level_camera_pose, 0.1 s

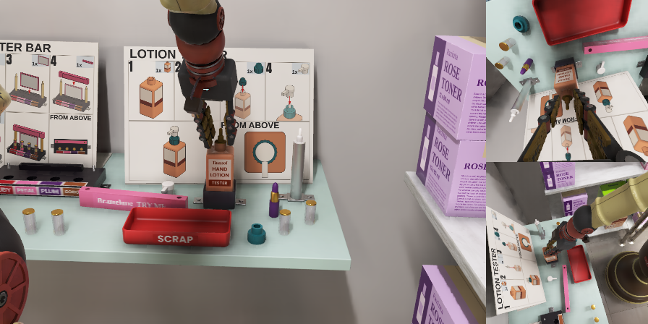R -38 333 943, 11 86 50, -98 0 22, 30. Camera 487, 1 38 92, 100 -2 0
R491583486511586550402500522030

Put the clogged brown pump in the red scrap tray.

R491584486511586550402500522000
